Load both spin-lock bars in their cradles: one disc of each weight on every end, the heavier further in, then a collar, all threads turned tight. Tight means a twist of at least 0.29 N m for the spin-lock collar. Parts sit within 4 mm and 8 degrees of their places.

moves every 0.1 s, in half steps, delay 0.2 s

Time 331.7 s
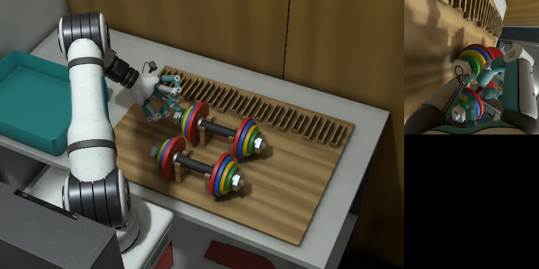C547 R470810567580557481516450415023t500504644i526491608m516522609r484522608l474491608e430699510

R496548486t500494504
R489538488t500492505
R479514491t500491505
R481464505t500493504
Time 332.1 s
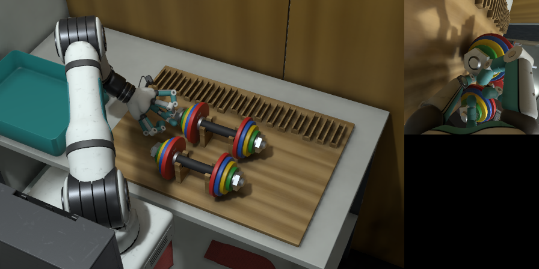C547 R468817562580557481516450415024t500506643i526491608m516522609r484522608l474491608e428701511

R491420526t500499500
R523430555t500503499
R551464570t500503498
R548500539
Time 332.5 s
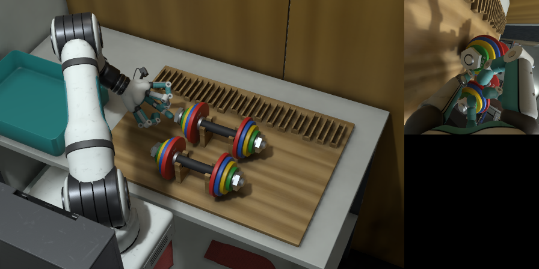C547 R465809566579558481516450415022t500498648i526491608m516522609r484522608l474491608e426698510

R526516493
R500512462
R485504452
R479518450
